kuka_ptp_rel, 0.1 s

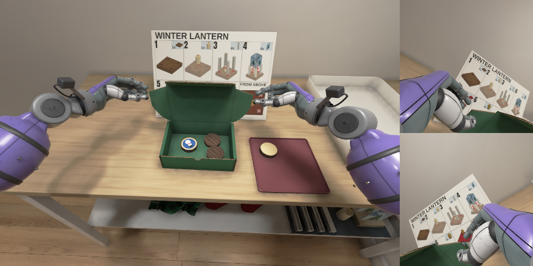R joints 53 39 -22 97 71 -34 52, 620 -141 179, 24 91 -35, 97 -26 0, 12, tips 15 28 124, 15 66 125, 7 44 74, -10 40 66. L joints 56 49 -27 92 91 -29 39, 622 191 180, 24 -91 -34, -97 -25 0, 22, tips 15 -28 125, 21 -66 125, 4 -66 125, -12 -67 121. Torso joints 394. Base. Head 3 48. Camera 177 4 512, 67 3 -74, 5 -100 0

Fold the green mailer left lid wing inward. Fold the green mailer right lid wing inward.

R: PTP_REL {A1 0.28, A2 -1.12, A3 -0.52, A4 -0.30, A5 -1.59, A6 0.10, A7 0.72}
R: GRIP(5.0)
R: SET_thumb({thumb_x 1.1, thumb_y 6.1, thumb_z -2.0})
R: SET_index({index_x 1.1, index_y -6.1, index_z -1.9})
R: SET_middle({middle_x 0.0, middle_y -0.2, middle_z -1.1})
R: SET_ring({ring_x 0.0, ring_y 0.0, ring_z -1.1})
L: PTP_REL {A1 0.41, A2 -0.82, A3 -0.72, A4 -0.15, A5 -1.55, A6 0.39, A7 1.07}
L: GRIP(13.7)
L: SET_thumb({thumb_x 0.0, thumb_y -6.8, thumb_z -1.0})
L: SET_index({index_x 0.0, index_y 3.4, index_z -1.0})
L: SET_middle({middle_x 0.0, middle_y 2.8, middle_z -1.0})
